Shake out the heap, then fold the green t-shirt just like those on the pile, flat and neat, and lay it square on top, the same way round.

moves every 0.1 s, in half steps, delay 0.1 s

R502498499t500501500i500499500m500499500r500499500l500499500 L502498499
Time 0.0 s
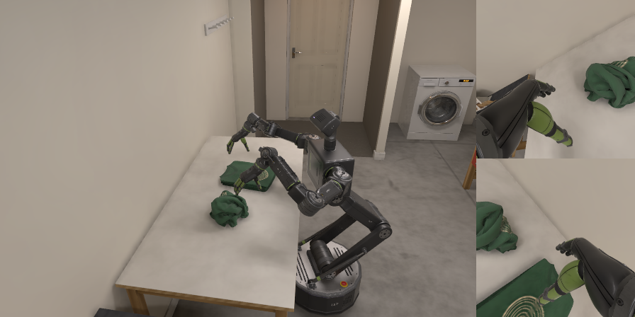C528 R491728695499600500401499489096t515488623i521606624m504606625r487607622l472604602e547721753 L502722584500600500599500511096t515512623i521394624m504394625r487393622l472396602e569710532

R502502493t500504501i500498501
R500510483500498500500t500509502i500495501m500497500r500496500l500497502
R498520467500496500500t500502501i500497501m500496500l500496502
R495528453500494500500t500501500i500498500m500499500r500499500l500501500
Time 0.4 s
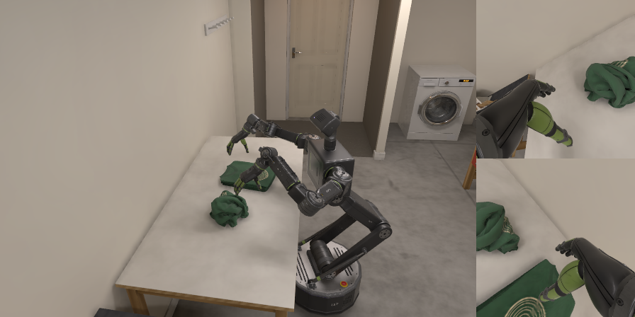C528 R490729693500600500401500488094t515494624i521602625m504604625r488604622l472602603e546721752 L502722584500600500599500511096t515512623i521394624m504394625r487393622l472396602e569710532

R492536441500494500500t500502500i500496500m500495500r500495500l500499500
R493542432500492500500t500505500i500495500m500495500
R491544426500492500500t500505500i500495500m500495500l501494503
R491546426500492500500t500504500i500495500m500494500r500494500l500493504
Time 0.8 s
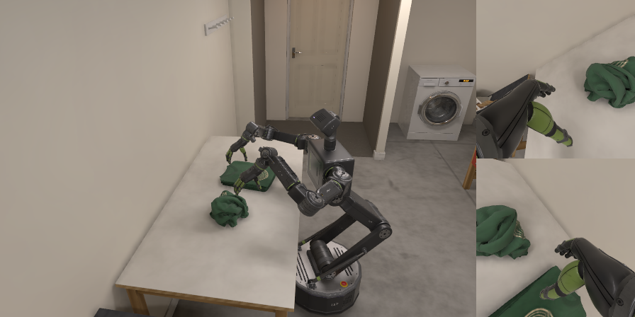C528 R488738679500600500402500482086t515497625i521597625m504599625r488599622l472600604e541724746 L502722583500600500599500511096t515512623i521394624m504394625r487393622l472396602e569710532

R491548426500492500500t500504500i500495500m500495500r500495500l500492504
R491546426499492503500t500504500i500495500m500494500r500494500l500493503
R493542432499492503500t500504500i500495500m500495500r500495500
R494536440500492500500t500504500i500495500m500495500r500495500l500495501
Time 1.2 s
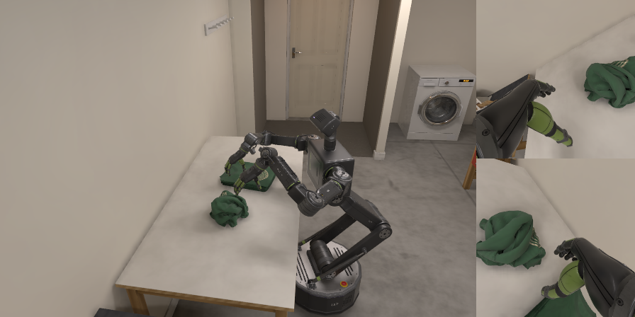C528 R486749663500600500403500476074t515502625i521590625m504592625r488592622l472591609e535728736 L502722583500600500599500511096t515512623i521394624m504394625r487393622l472396602e569710532

R495530453500494500500t500504500i500495500m500495500r500495500
R497522465t500504500m500495500r500495500
R499510481498498501500t500504500m500496500
R500502496t500504500i500498500m500499500
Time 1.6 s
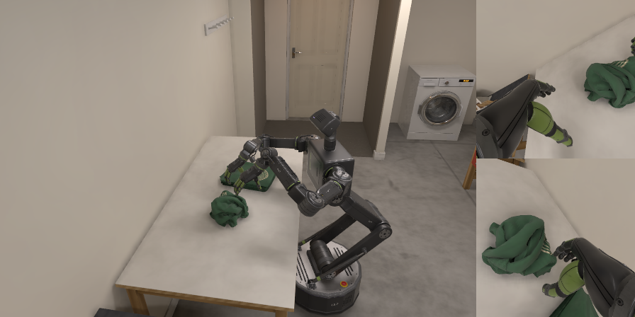C528 R484755653500600501404500472064t515506625i521585625m504586625r488586622l472587609e532731728 L502722583500600500599500511096t515512623i521394624m504394625r487393622l472396602e569710532

Rt500513500i500492500m500497500
R503498501t500504500i500497500m500498500
Rt500498500i500502500m500499500
Rm500501500
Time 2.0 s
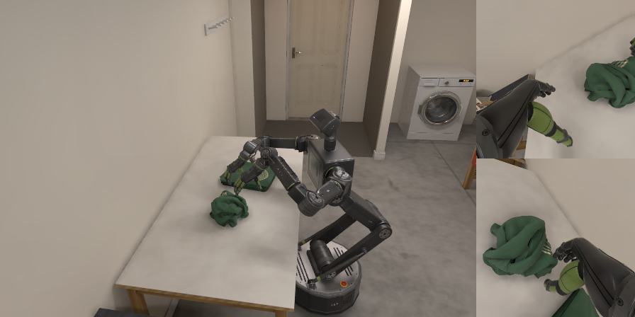C528 R484755653500600500404500472052t515514625i521580625m504583625r488585622l472587609e532732728 L502722583500600500599500511096t515512623i521394624m504394625r487393622l472396602e569710532

hold
R503496503
hold
R503496503
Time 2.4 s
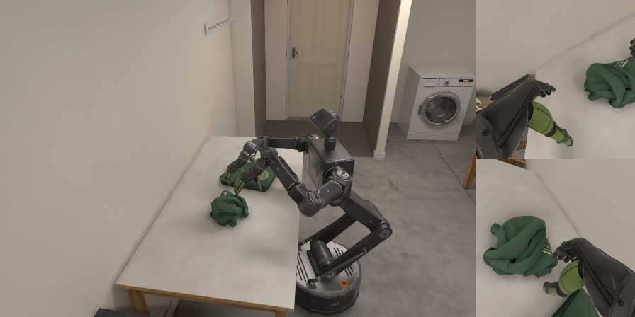C528 R484755653500600500404500472060t515509625i521584625m504584625r488585622l472587609e532732728 L502722583500600500599500511096t515512623i521394624m504394625r487393622l472396602e569710532

hold
hold
R504506499500502500500
R507518495500506500500t500501500i500499500r500499500l500499500
R509532490500510500500t500506500i500497500m500498500
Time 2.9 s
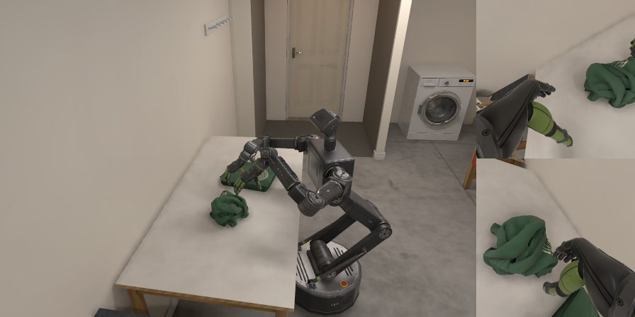C528 R485756652500600500404500473060t515509625i521584625m504584625r488585622l472587609e532732728 L502722583500600500599500511096t515512623i521394624m504394625r487393622l472396602e569710532

R511542489500512500500t500500499i501500500m499500500r500498500l500498500
R509550490500514500500t500506500i500497500m500498500e500530489
R508556493500516500500t499500500i500499500m500499500e501536485
R506558493500514500500t500499500r500499500
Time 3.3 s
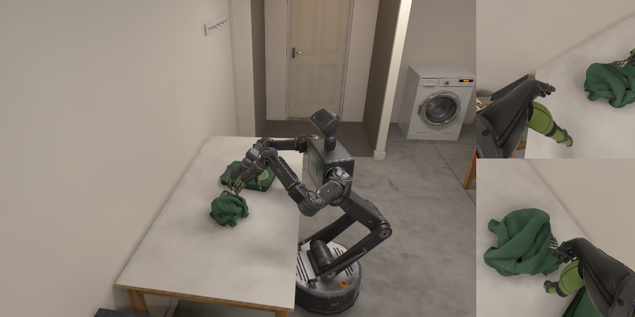C528 R486767650500600500402500483054t515513624i521582625m504583625r488583622l472585609e532736726 L502722583500600500599500511096t515512623i521394624m504394625r487393622l472396602e569710532

R505560496500510500500t500498500m500499500
R503556501
R501546502
R501534504
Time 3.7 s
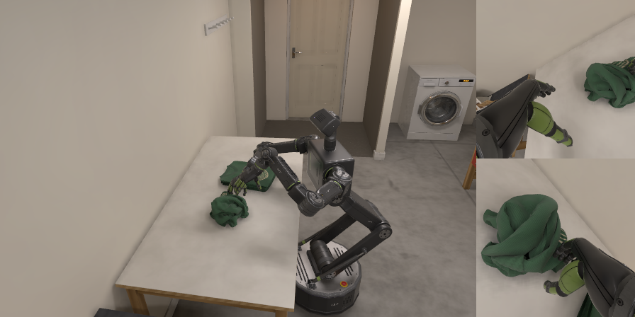C528 R487779649500600500401501489055t515512624i521581625m504582625r488582622l472585609e533743724 L502722583500600500599500511096t515512623i521394624m504394625r487393622l472396602e569710532

R503524501
R503512501
hold
hold
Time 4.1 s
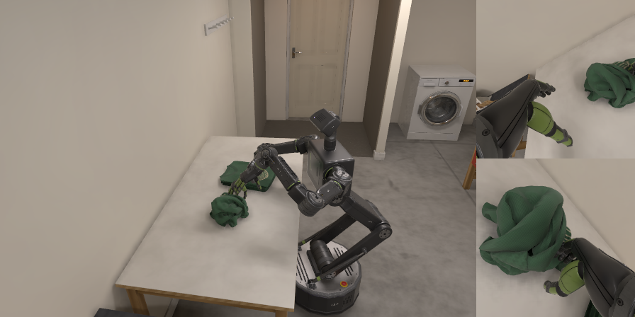C528 R487784649500600500401500489054t515512624i521581625m504582625r488582622l472585609e534746725 L502722583500600500599500511096t515512623i521394624m504394625r487393622l472396602e569710532

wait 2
R501500502
R501506502
R501510502
R503510501
R503510501500502500500
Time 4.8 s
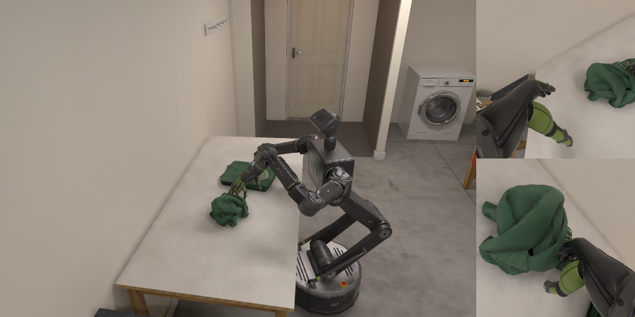C528 R487785649500600500401500489054t515512624i521581625m504582625r488582622l472585609e534746725 L502722583500600500599500511096t515512623i521394624m504394625r487393622l472396602e569710532

R501512502
R501512502
R503512501i500501500m500501500
R503512501
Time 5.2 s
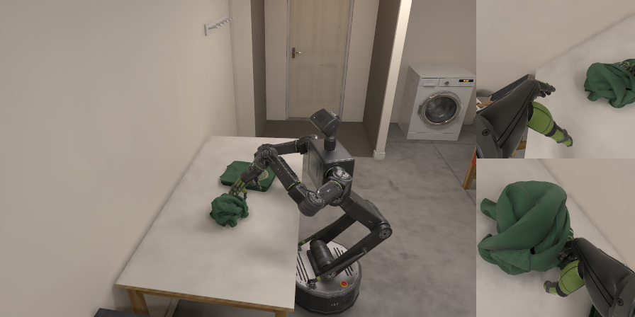C528 R487787649500600500401500489054t515512624i521581625m504581625r488582622l472585609e534747725 L502722583500600500599500511096t515512623i521394624m504394625r487393622l472396602e569710532

R501514502
R501498502500500500500
Rm500501501
hold
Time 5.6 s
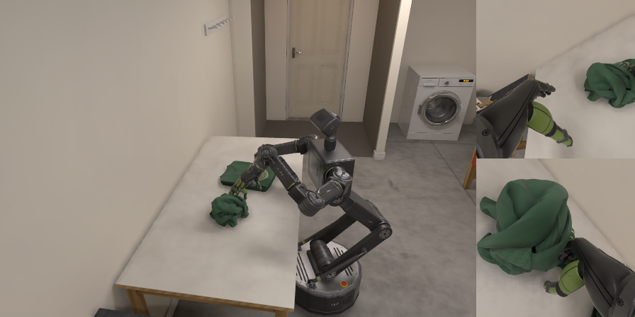C528 R487788649499600500401499489055t515512624i521582625m504582625r488582622l472585609e534748725 L502722583500600500599500511096t515512623i521394624m504394625r487393622l472396602e569710532

hold
R503500501
Rm501501501
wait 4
Rm500501501
hold
Rm499500500
R501500502499500498500
R501502502
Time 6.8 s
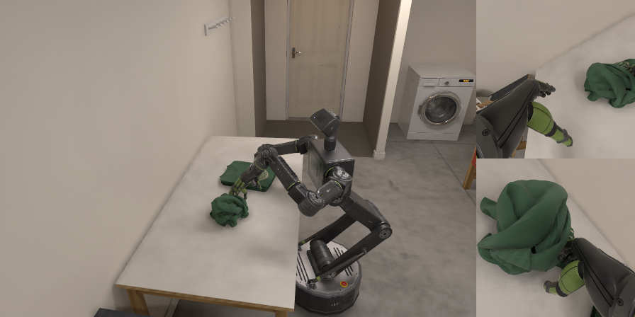C528 R487788649499600500401499489055t515512624i521582625m504582626r488582622l472585609e534748725 L502722583500600500599500511096t515512623i521394624m504394625r487393622l472396602e569710532

hold
Rt500503500i500496500m500497500r500497500l500496500
R503502501t501508500m500498500r500494500l500494500
Rt500503500i500497500m500497500r500497500l500497500
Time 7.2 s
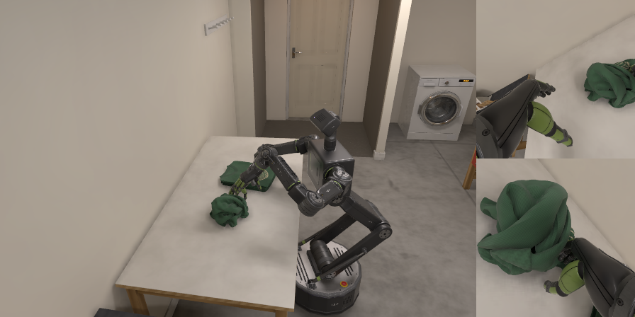C528 R487788649499600500401499489052t515513624i521580625m504581625r488581622l472582609e534748725 L502722583500600500599500511096t515512623i521394624m504394625r487393622l472396602e569710532

Rt500509499i500495500m500497500r500495500l500495500
R503502503t500502500i500496500m500495500r500497500l501498500
Rt500506500m500498500r500495500l501496500
Rt500501500i500496500m500497500l500497500
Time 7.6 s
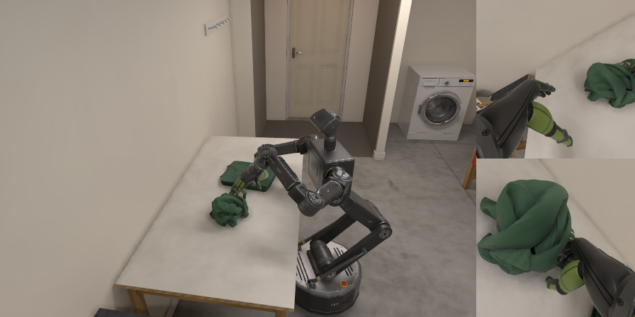C528 R487788649499600500401499489041t515520624i521576626m504577625r488576622l472577609e534748725 L502722583500600500599500511096t515512623i521394624m504394625r487393622l472396602e569710532

R503502501t500499500i500499500m500499500r500495500l500495500
Rt500510498i500493499m500496499r500496500l500496500
Rt500501500i500497500m500497500r500499500l500499500
R501502502t500507499i500495499m500498500r500498500l500498500
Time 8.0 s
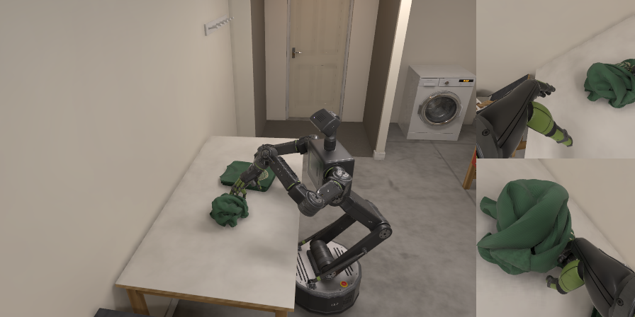C528 R487788649499600500401500489032t515526623i521571625m504574625r488570622l473572609e534748725 L502722583500600500599500510096t515512623i521394624m504394625r487393622l472396602e569710532

R501502502t500496501i500501500m500498501r500502500l500501500
R503502501t500500501i500497501m500496501r500498500l500498500
Ri500498501
Rt500502500i500499500m500499500r500496500l500496500
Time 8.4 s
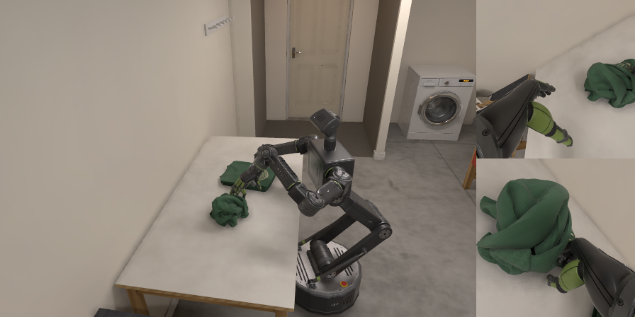C528 R487789649500600500401500489030t515525624i521570626m504571625r488570622l472572609e534748725 L502722583500600500599500511096t515512623i521394624m504394625r487393622l472396602e569710532

Rt500501500i500499500m500497500r500499500l500499500
R503502501t500504500i500495500m500494500r500497500l500497500
Rt500503500i500495500m500495500
Rt500504499i500496499m500499499r500494500l500494500
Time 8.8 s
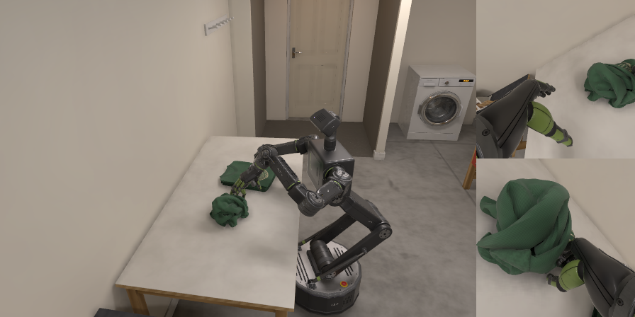C528 R487789649500600500401500489024t515528624i521567626m504566626r488566622l472569609e534748725 L502722583500600500599500511096t515512623i521394624m504394625r487393622l472396602e569710532

R503502501t500501500m500499500r500499500l500499500
Rt500503500i500495499m500496500r500497500l500497500
R501502502t500506499m500498500r500497500l500497500
Rt502520493i500488497m500495498r500495500l500495500
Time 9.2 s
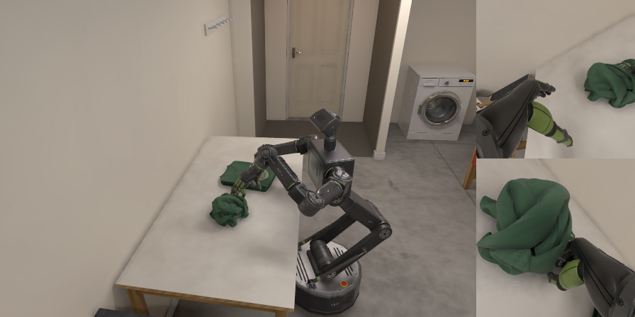C528 R487789649500600500401500489017t515531624i521563625m504563625r488563622l472565609e534748725 L502722583500600500599500511096t515512623i521394624m504394625r487393622l472396602e569710532

R503502503t503531486i499482494m500492497r500496500l500496500
R503504503t503524489i499485495r500497500
Rt502514494i499489496m500496499r500498500l501498500
Rt501509497i500490497r500497500l501497500
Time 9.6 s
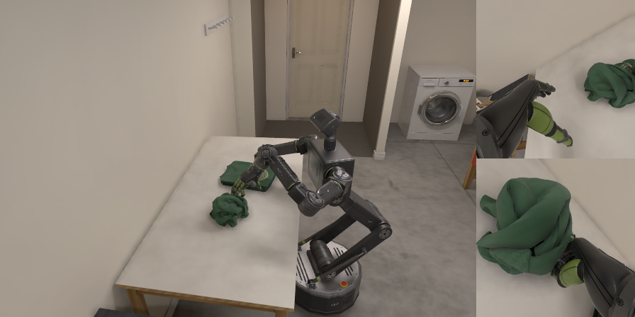C528 R487790649500600500401500489000t516546620i521558624m504556622r488558622l472560609e535748725 L502722583500600500599500511096t515512623i521394624m504394625r487393622l472396602e569710532

R501502502t501504499i500492498m500501501
Rr500497500l500497500
R501504502t501510496i499489496m500499500
Rt501513495i499488496m500497500l500498500
Rt503521489i499483493m500495499
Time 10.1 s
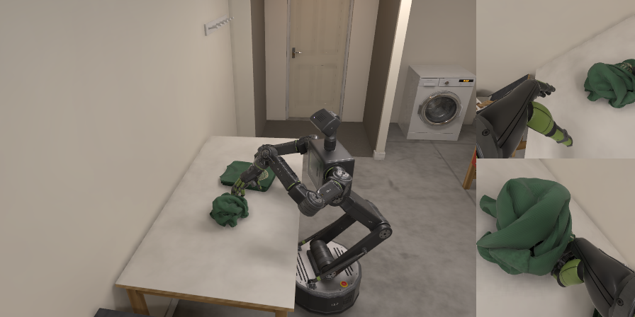C528 R487790649500600500401500489000t516545620i521557625m504555623r488554622l473556609e535748725 L502722583500600500599500511096t515512623i521394624m504394625r487393622l472396602e569710532

Rt503523488i499482493m500495499r500499500
Rt503523487i498481492m500496498r500498500l500499500
Rt503523487i497481492m500496498l500498500
Rt503523487i496481492r500498500
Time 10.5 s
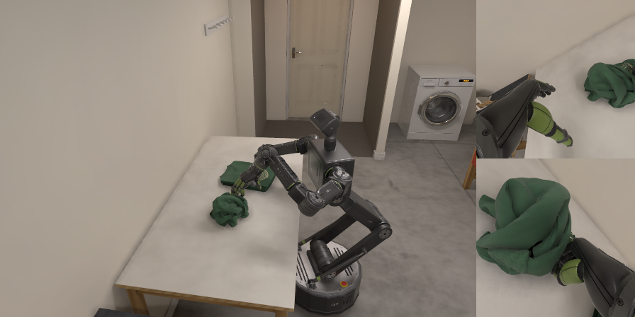C528 R487789649500600500401500489000t516547620i523556625m504551622r488553622l473555609e535748725 L502722583500600500599500511096t515512623i521394624m504394625r487393622l472396602e569710532

hold
Rt504515492m501496499r500498500l500499500
Rt505513493i497484493l500499500
R501502502i498483492m501494498
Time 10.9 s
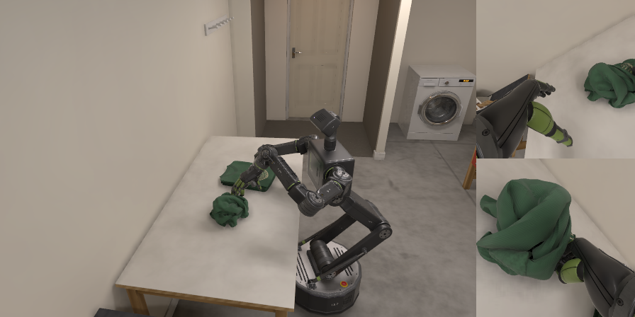C528 R487790649500600500401500489000t513557616i522553625m503553623r488550622l472553609e535749725 L502722583500600500599500511096t515512623i521394624m504394625r487393622l472396602e569710532

R501502502t505513492i497482492m501493497r500499500l500498500
hold
Rt506514492m502493497
Ri496488494m501493497r500499500
hold
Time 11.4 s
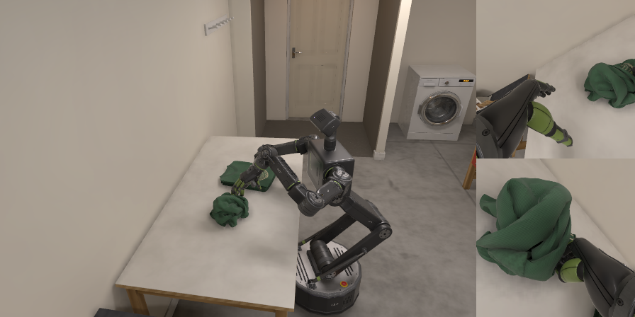C528 R487790649500600500401500489000t515558616i524546623m504552623r488549622l472551609e535749725 L502722583500600500599500511096t515512623i521394624m504394625r487393622l472396602e569710532

hold
Rl500499500
R501496502
R503486501
R503474501
R503460501
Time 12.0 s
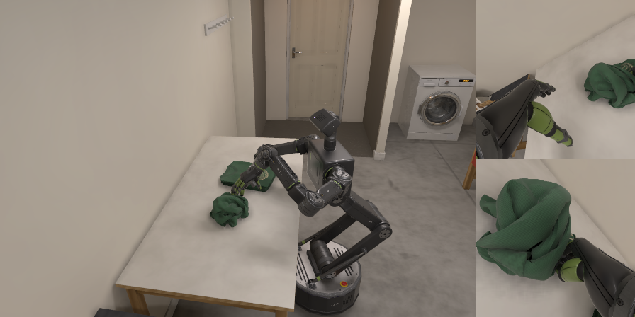C528 R487789649500600500401500489000t515559616i523547623m503551623r488548622l472550609e534748725 L502722583500600500599500511096t515512623i521394624m504394625r487393622l472396602e569710532

R503446501
R503454501
hold
hold
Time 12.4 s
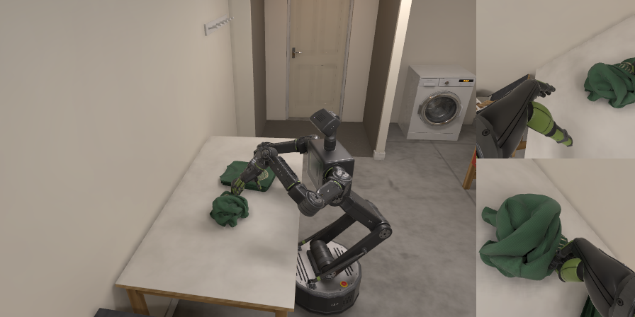C528 R487780649500600500401500490000t515559616i523547623m503551623r488548622l472550609e533744724 L502722583500600500599500511096t515512623i521394624m504394625r487393622l472396602e569710532

R501498502
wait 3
R503498501
R503496501t504511493m501494497l500501500
R501490502t502501500i497496498m501498499r500503500l500503500
R501484504t501484506i498506501m501505501r499510500l500508500
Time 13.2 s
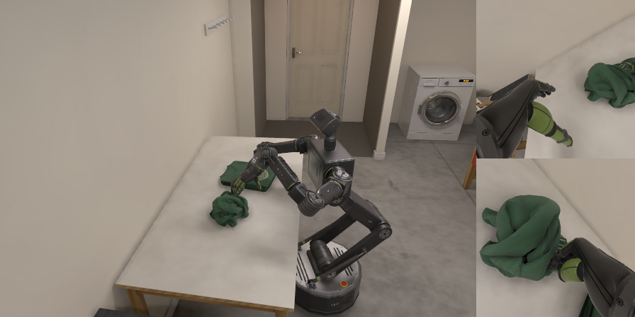C528 R487779649500600500401500489000t515559616i523547623m503551623r488548622l472550609e533743724 L502722583500600500599500511096t515512623i521394624m504394625r487393622l472396602e569710532

R500476504t500476508i499512503m500508502r500510500l500509500
R498470507t501472508i500513502m500509501r500513500l500511500
R499466509t501472508i500514502m500509501l500507500
R497462510t501471508i500514502m500510501r500507500l500507500
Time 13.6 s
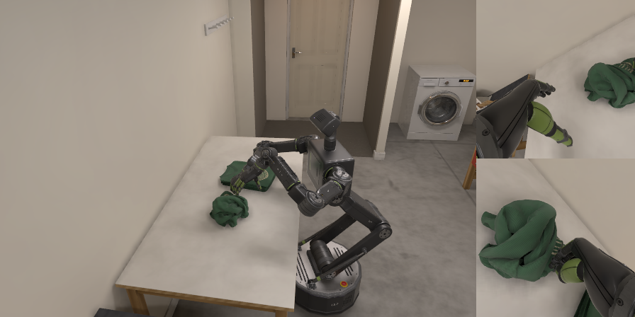C528 R487775650500600500401500490000t514557616i522550623m503554623r488559622l472560609e533741725 L502722583500600500599500511096t515512623i521394624m504394625r487393622l472396602e569710532

R495462508t500467508i501519504m500516503r500508500l501509500
R494466511t500468508i502519505m500511503r500504500l500507500
R490466513t499461507i503528505m500521502r500511500l500513500
R488468513t500487501i500509501m501506500r500504500l500505500
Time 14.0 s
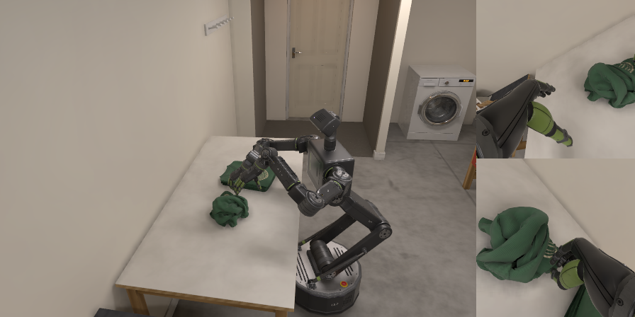C528 R485767652500600500401500490018t514533622i523565625m503567625r488569622l473570609e532737726 L502722583500600500599500511096t515512623i521394624m504394625r487393622l472396602e569710532

R488470513t500484500i498515500m501515500r500512500l500514500
R490476513t501494501i498505500m501505500r500505500l500505500
R491482510t501487500i499513499m500513500r500514500l500512499
R494488507t501491500
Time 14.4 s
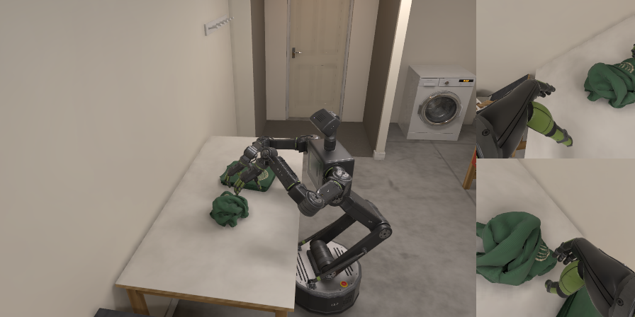C528 R482761654500600500401500490053t513513623i522582627m504581625r488580622l472584610e532733726 L502722583500600500599500511096t515512623i521394624m504394625r487393622l472396602e569710532

R497494503t501493501i499506499
Rl500502499
hold
hold
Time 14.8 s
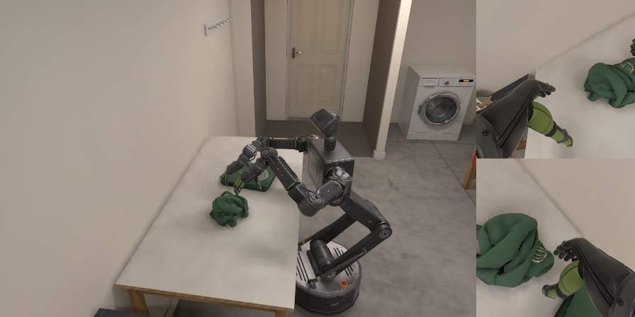C528 R481760655500600500401500490070t515504624i521589625m504589625r487590622l472590609e532733726 L502722583500600500599500511096t515512623i521394624m504394625r487393622l472396602e569710532

R504506499m500501500l500503499
R502516495t500499500i500501500r500501500
R501528491500498500500m500501500
R500536489i500502500m500501500r500502500l500503499
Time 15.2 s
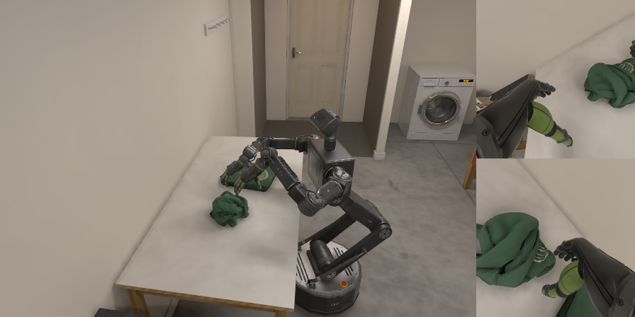C528 R481762654500600500401500490071t515504625i521589625m504589625r487590622l473590609e532734726 L502722583500600500599500511096t515512623i521394624m504394625r487393622l472396602e569710532

R499544492m500501500r500501500
R500552496
R502554499
R503554501e507534502
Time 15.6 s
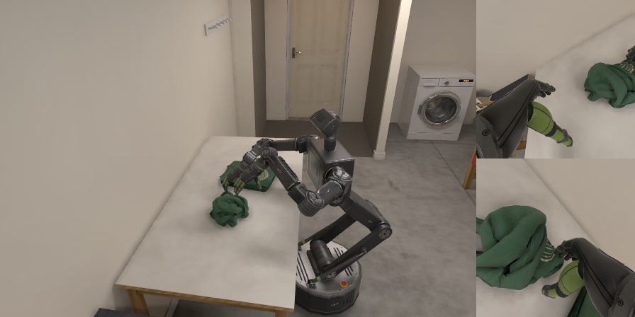C528 R481772652500600500401500489073t515503625i521591625m504590625r487591622l473593608e532738725 L502722583500600500599500511096t515512623i521394624m504394625r487393622l472396602e569710532

R501548502e507530502
R501542502e507526502
R501532502
R503524501
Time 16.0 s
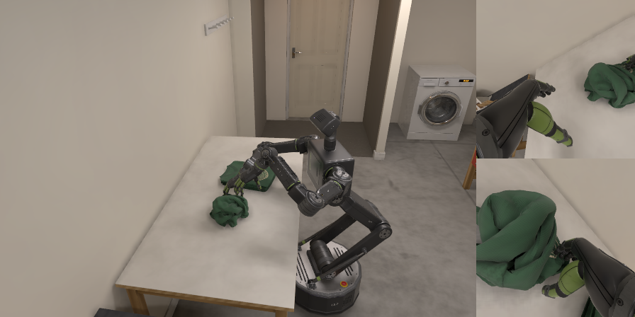C528 R481783652500600500401500489073t515503625i521591625m504591625r487591622l473593608e534744726 L502722583500600500599500511096t515512623i521394624m504394625r487393622l472396602e569710532

R503510501
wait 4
Ri500499500r500500499
R503502501
hold
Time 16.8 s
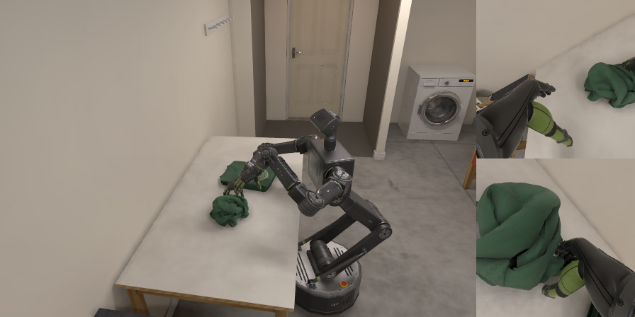C528 R481786652500600500401500489073t515503625i521591625m504591625r487591622l473593608e534746726 L502722583500600500599500511096t515512623i521394624m504394625r487393622l472396602e569710532

hold
Rt500503500i500498500m500499500r500494501l500494501
Rt501515500i500492500m500496500
Rt501504500i500497500m500498500r500494501
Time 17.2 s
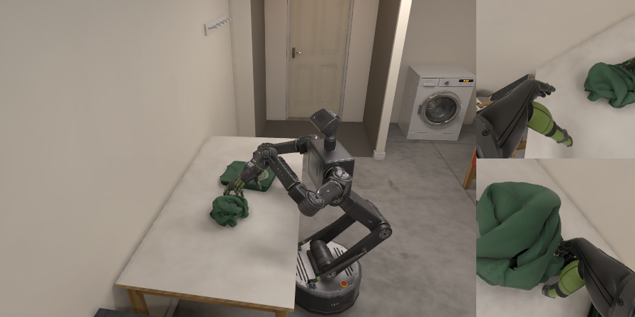C528 R481786652500600500401500489071t515505625i521590625m504590625r487589621l473589609e534746726 L502722583500600500599500511096t515512623i521394624m504394625r487393622l472396602e569710532

Rt501517499i500489500m500494500r500495500l500497500
R501500502t500499499i500498500m500499500r500495500l500497500
R501502502t500509499i500494500m500497500r500495500l500496500
Rt500514498i500490499m500494500r500493500l500494500
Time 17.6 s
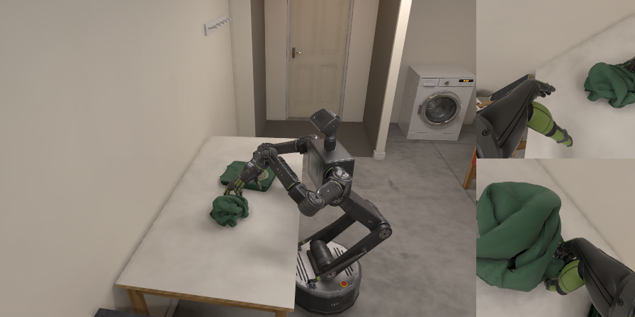C528 R481786652500600500401500489053t516516624i521583625m504586625r487583622l473584609e534746726 L502722583500600500599500511096t515512623i521394624m504394625r487393622l472396602e569710532

Rt500511499i500492500m500495500
Rt500504500i500494500m500495500r500494500l500495500
R503502501i500496500m500496500r500493500l500494500
Rt500498500
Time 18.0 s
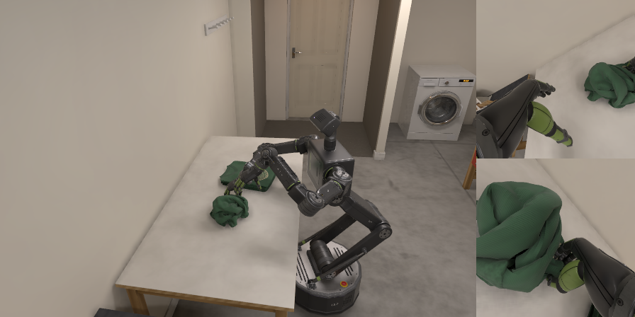C528 R481787652500600500401500489037t516526624i521576625m504580625r487577622l473578609e534746726 L502722583500600500599500511096t515512623i521394624m504394625r487393622l472396602e569710532

Rr500495500l500496500
Rt500499500m500498500r500496500
R503502501t500499500i500499500l500498500
Rt500499501m500500501
hold
Rt499499500
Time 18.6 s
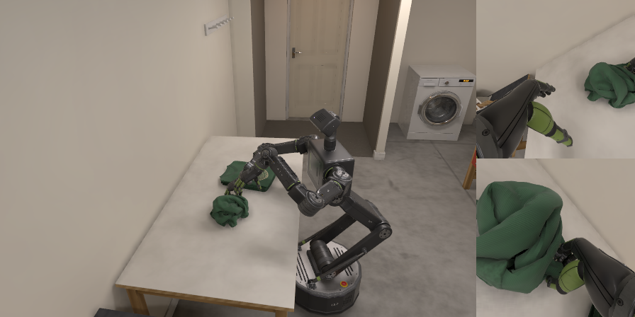C528 R481787652500600500401500489038t516522624i521574625m504576625r487571622l473572609e534746726 L502722583500600500599500511096t515512623i521394624m504394625r487393622l472396602e569710532

Rm500499500l500499500
R503502501l500500501
Rt500497500i500502500m500501500r500504500l500504501
Rt500493500i500505500m500504500r500508500l500508500
Rt500492500i500506500r500509500l500509499
Ri500505500m500503500r500508499
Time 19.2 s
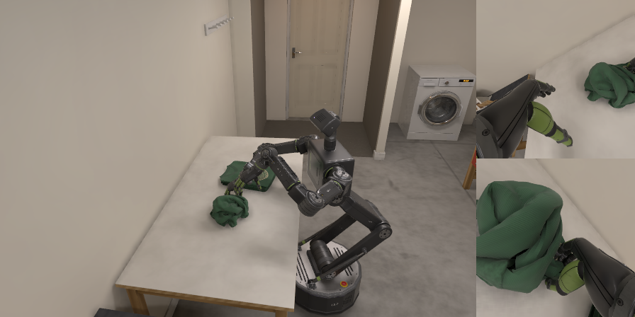C528 R481787652500600500401500489045t515517624i521577625m504579625r487576622l472578610e534746726 L502722583500600500599500511096t515512623i521394624m504394625r487393622l472396602e569710532

Ri500504500m500502500r500506499
hold
Ri500503500
R501502502t500506500i500498500m500499500r500494500l500495500
Rt501519498i499491500m500495500r500493501
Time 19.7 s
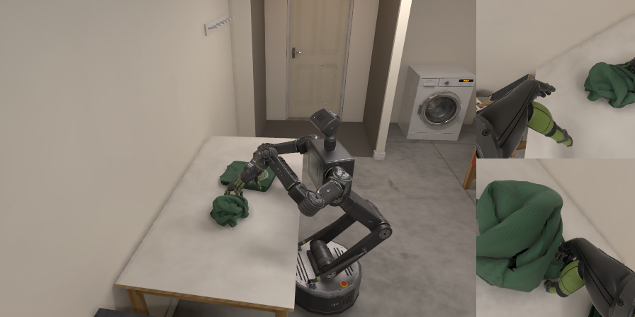C528 R481787652500600500401500489053t515513624i521581625m504581625r487583621l472582609e534747726 L502722583500600500599500511096t515512623i521394624m504394625r487393622l472396602e569710532

Rt502531493i499484498m501492499
Rt503531491i499482497m501490498r500495500l500496500
R503502501t502523492i500483496m500490498r500493500l500494500
Rt501507498i500491498r500492500l500493500
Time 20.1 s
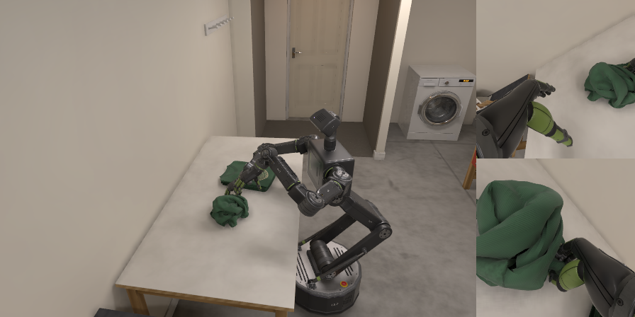C528 R481788652500600500401500489017t516540619i520569624m504574624r488575622l472577609e534747726 L502722583500600500599500511096t515512623i521394624m504394625r487393622l472396602e569710532

Rt499498502i500494499m500496500r500493500l500493500
R503502501t499495503i500496500m500497501r500495500l500494500
Rt499493503i500498500m500498501r500496500
Rt499494502i500499501r500496500l500497500
